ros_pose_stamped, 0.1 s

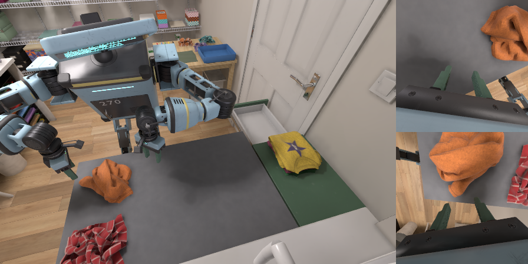R 402 -208 898, 1 0 -100, 93 37 1, 56. L 417 119 912, 7 -7 -100, -65 -76 1, 49. Base. Camera 906 203 1553, -67 15 -73, 22 97 0
right_pose: {position: {x: 0.4021, y: -0.2076, z: 0.8981}, orientation: {x: 0.563, y: 0.826, z: 0.003, w: 0.003}}
right_gripper: {position: 0.0560}
left_pose: {position: {x: 0.4169, y: 0.1189, z: 0.9125}, orientation: {x: 0.937, y: -0.345, z: 0.044, w: 0.019}}
left_gripper: {position: 0.0491}
base: {forward: 0.0000, left: 0.0000, turn_left: 0.000}

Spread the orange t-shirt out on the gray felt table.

right_pose: {position: {x: 0.4019, y: -0.2112, z: 0.8901}, orientation: {x: 0.620, y: 0.785, z: 0.007, w: 0.005}}
right_gripper: {position: 0.0590}
left_pose: {position: {x: 0.4167, y: 0.1192, z: 0.9123}, orientation: {x: 0.937, y: -0.345, z: 0.044, w: 0.019}}
base: {forward: 0.0001, left: 0.0000, turn_left: 0.000}
